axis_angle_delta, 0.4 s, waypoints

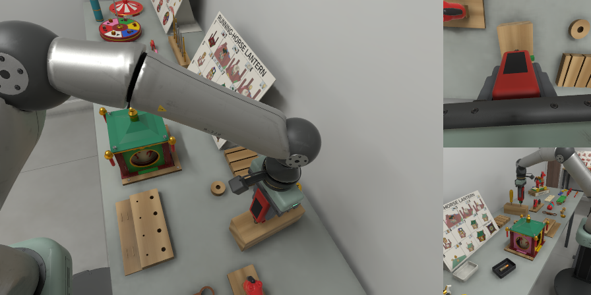R -7 -569 169, 0 0 -100, 99 14 0, 42. Base. Camera -187 -355 684, 55 -27 -79, -35 -93 8

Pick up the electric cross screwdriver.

position: 0.5 0.4 9.3; rotation: -0.67 -0.74 -0.07 0.2; gripper: 3.2
base: 0.0 0.0 0.0
